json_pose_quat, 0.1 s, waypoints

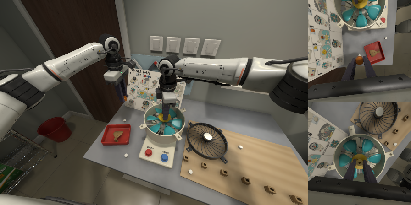R 502 24 181, 0 0 -100, -97 -26 0, 26. L 542 254 228, 0 0 -100, -100 2 0, 29. Base. Head 10 42. Camera 152 15 584, 73 13 -67, 18 -98 0
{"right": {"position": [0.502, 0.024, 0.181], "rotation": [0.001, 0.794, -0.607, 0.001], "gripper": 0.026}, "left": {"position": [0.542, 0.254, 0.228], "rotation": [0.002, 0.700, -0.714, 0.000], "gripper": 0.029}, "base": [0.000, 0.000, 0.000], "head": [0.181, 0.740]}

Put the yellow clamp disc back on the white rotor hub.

{"right": {"position": [0.502, 0.024, 0.163], "rotation": [0.000, 0.794, -0.607, 0.000], "gripper": 0.000}, "left": {"position": [0.542, 0.254, 0.229], "rotation": [0.002, 0.696, -0.718, 0.001], "gripper": 0.000}, "head": [0.200, 0.728]}
